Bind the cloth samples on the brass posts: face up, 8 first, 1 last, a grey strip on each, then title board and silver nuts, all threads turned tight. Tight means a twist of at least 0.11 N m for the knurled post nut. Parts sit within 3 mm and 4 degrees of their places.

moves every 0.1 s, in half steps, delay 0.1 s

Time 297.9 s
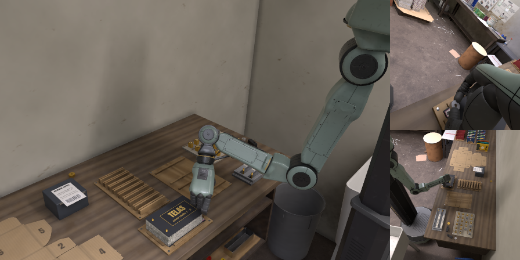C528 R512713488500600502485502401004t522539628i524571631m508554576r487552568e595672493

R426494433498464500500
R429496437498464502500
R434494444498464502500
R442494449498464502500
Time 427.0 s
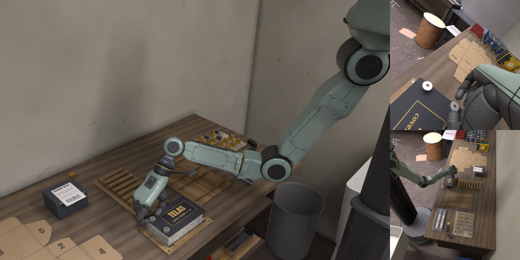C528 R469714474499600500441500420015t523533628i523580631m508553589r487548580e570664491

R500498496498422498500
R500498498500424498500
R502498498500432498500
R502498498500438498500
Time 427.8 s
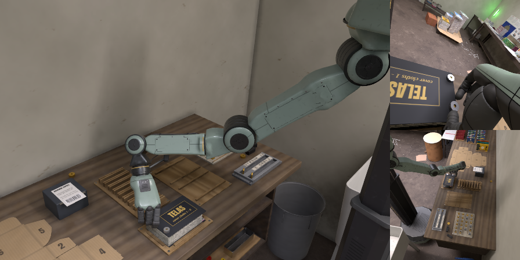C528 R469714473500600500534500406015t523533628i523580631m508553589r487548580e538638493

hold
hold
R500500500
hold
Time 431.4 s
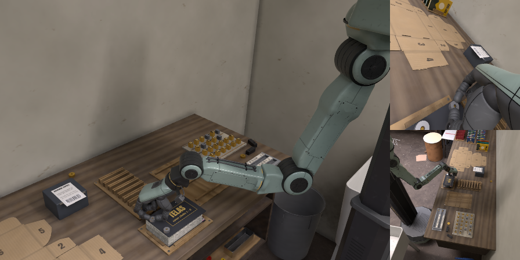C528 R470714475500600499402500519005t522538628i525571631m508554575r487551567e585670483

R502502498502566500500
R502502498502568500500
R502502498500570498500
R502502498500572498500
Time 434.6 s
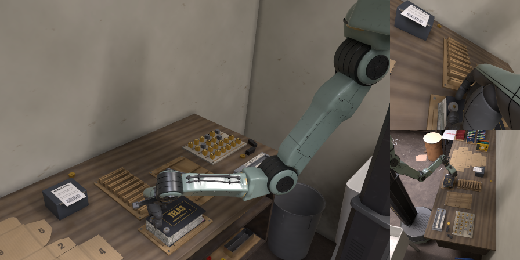C528 R471713474501600500457501590014t522533629i523580630m508552586r487548576e568661472

R498500502500428502500m500501503r500500502
R500504502500442502500
R500508502500458502500m500500501r500500501
R498506500500476502500
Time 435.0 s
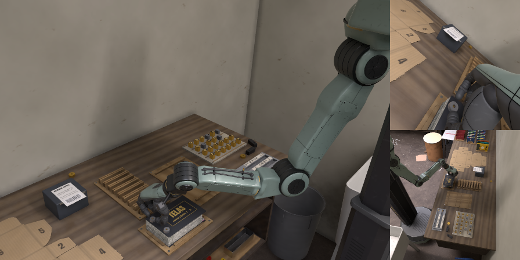C528 R470714474500600500420500560015t522532629i523581631m508553589r487548579e580667478

hold
hold
hold
Rt500503500i500497500
Rt500505500i501495500
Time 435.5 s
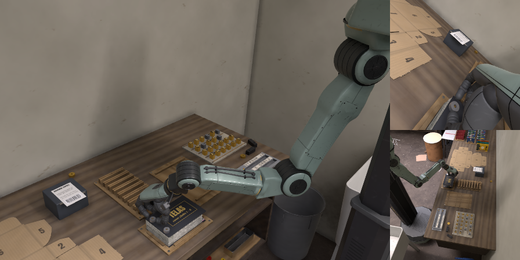C528 R470714474499600500416499554015t522532629i523580631m508552589r487548580e582668479

Ri501495500
Ri501495500
Rt500497500i500495500
Ri500495500
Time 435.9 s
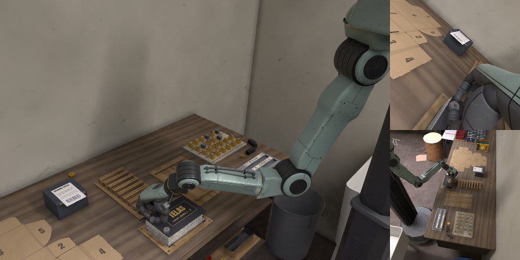C528 R470714474499600500416499554008t522537629i524574631m508552589r487548580e582668479

Ri500495500
Rt500502499i500498499
Rt500508497i501494496m500500497r500501497
Rt501514495i502488493m500500496r500500496
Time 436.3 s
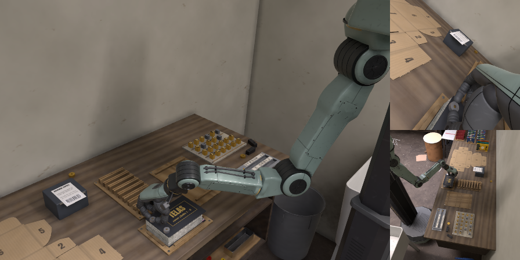C528 R470714475499600500416499554008t522535628i524571631m508552589r487548580e582668479

Rt502517492i503484490
Rt502516493m500500496r500500497
Rt502518492i504483490m500500496r500500497
Rm500500496r500500497
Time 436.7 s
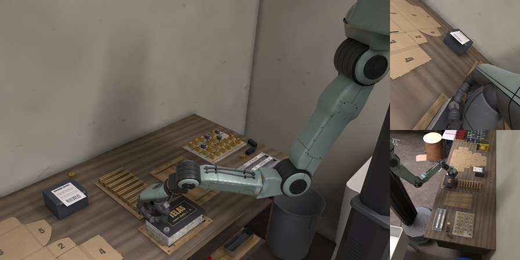C528 R470714474499600500416499554005t522538628i524571630m508552584r487549575e582668479

Ri504482490m500500496r500500497
Rm500500496r500501497
R500502500500506500500
R502502500500522498500m500501497r500501497
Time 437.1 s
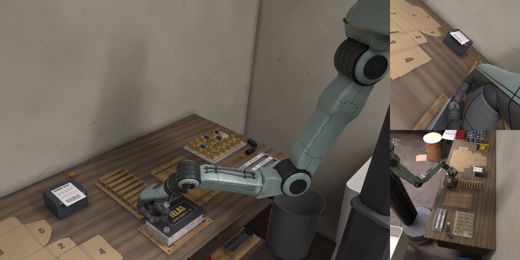C528 R470714474499600500416499555004t522538628i524571631m508553579r487549571e582668479

R502502500500532498500
R502502500500536500500
R504502500500538500500m500501499r500501498
R504502500500538500500
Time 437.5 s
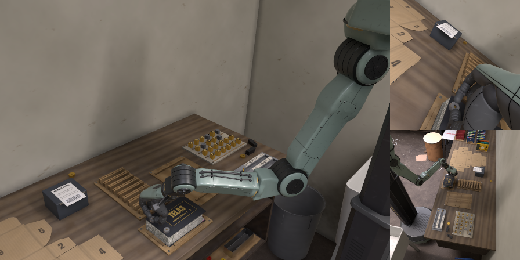C528 R470714474499600500432500573004t519538628i524570630m508554577r487550569e578667477

R504502500500536498500
R504502498500538498500
R504502498500538500500
R504502498500538500500
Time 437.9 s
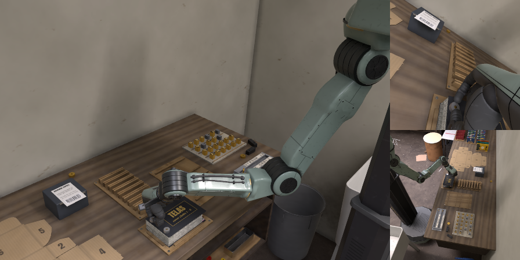C528 R470714474500600500454500589005t518539628i524570631m508554576r487551567e571663473

R506502499500538498500t509517491r500501500
R506502499500538498500
R508502499500538498500
R508502499500540500500
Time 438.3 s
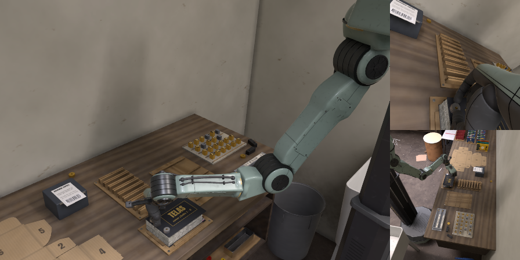C528 R470714474500600500480500598005t515539628i524570631m508554576r487552567e564659470

R502502496500540500500
R498502496500538500500i503484491
R496502498500536500500
R494502497500538500500
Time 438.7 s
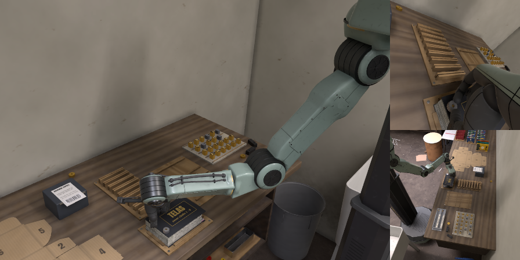C528 R472714474500600500508500600005t520538628i528570630m508554576r487552567e556653468

R490502497500530500500t507518491i498483489
R490502499498514500500
R490502499498504500500
hold
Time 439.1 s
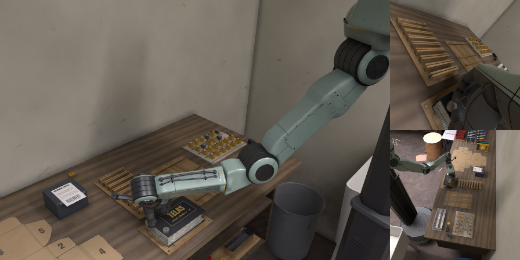C528 R472714473500600500525500597004t517539628i528569630m508554576r487552567e550648467

Rt511518491i500484490
Rt507510496i500490495
Rt500501500i499499500
Rt499499500i499500500
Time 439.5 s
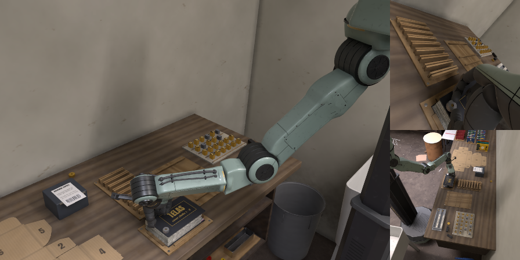C528 R472714473500600500526500597004t518539628i529569631m508554576r487552567e550647467

Ri500501500
Rt500498500i500501500
R498500500t500498500i500501500
Rt500494501i500505500
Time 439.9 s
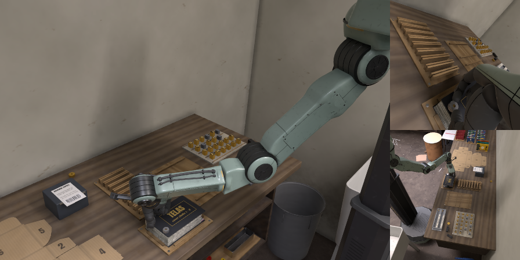C528 R471714473500600500526500597005t517538628i527571631m508554576r487552567e549647467

Rt502492500i498511499m500499506r500498505
Rt504490502i497514499m500498509r500499506
Rt504490502i497512500m500498509r500499506
Rt502490505i496510502m500500507r500499507
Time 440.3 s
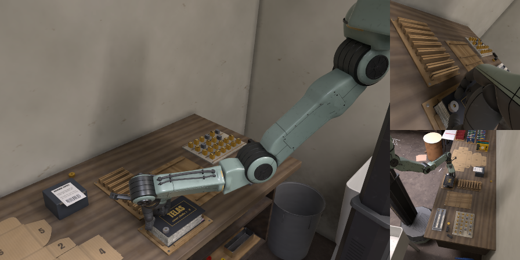C528 R471714473500600500526500597021t519528629i525583630m508553583r487550572e549647467

Rt497490510i496509507m500500505
Rt498492510i496508509r500499505
Rt497497505i497506508
Ri498507506
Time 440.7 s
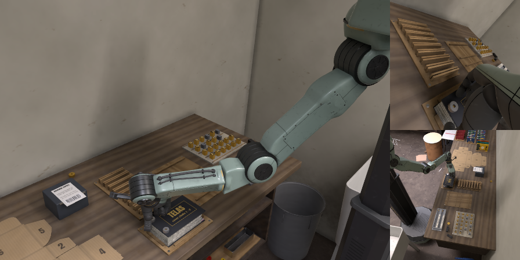C528 R470714473499600500526500597035t518517638i521590635m508552589r487549578e549647467

Ri498508505
R504506502498498498500t501500499i498509504
R506494503498492498500t503500500i498510504
R507482505498482500500i498510503
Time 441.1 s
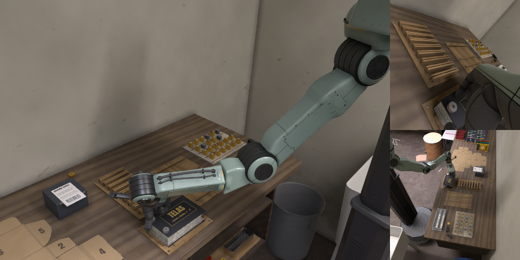C528 R470712473500600501524499597037t518517639i520594641m508552589r487549580e549647466

R511466505498472500500t501500500i498506501
R516452504498466500500i500498498
R520450502500464500500i501495497
R520452504500464500500
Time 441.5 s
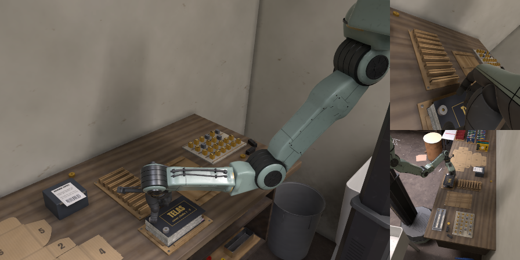C528 R473704474500600499502501600040t520517639i519599642m508552589r487549580e557654468

R518454504500464500500
R516454504500464500500i500499500
R518454504500464500500
R516456504500466500500
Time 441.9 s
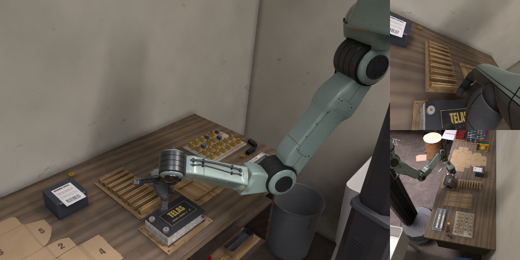C528 R476695475500600499478501598038t519517639i520596640m508552589r487549580e567660471

R514464504502472500500
R510476503502480500500
hold
hold
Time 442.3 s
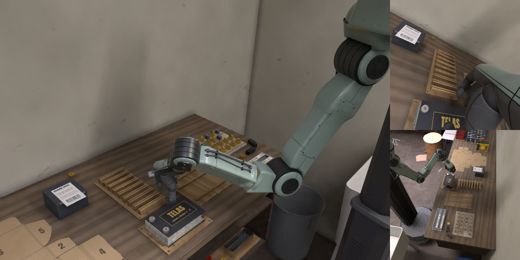C528 R479687476499600500458500591038t519517639i520596640m508552589r487549580e572664473

hold
hold
hold
hold
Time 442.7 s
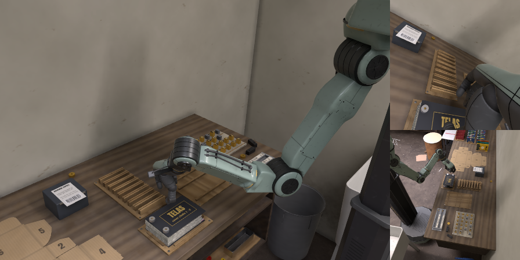C528 R479687476500600500457500590038t519517639i520596640m508552589r487549580e572664473

hold
hold
hold
hold
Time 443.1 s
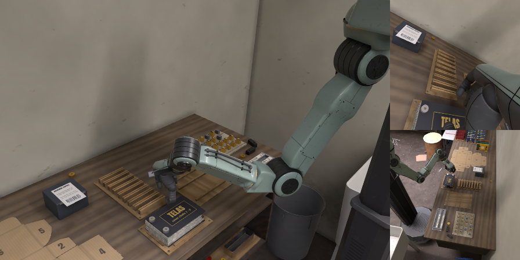C528 R479687476500600500457500590038t519517639i520596640m508552589r487549580e572664473

done
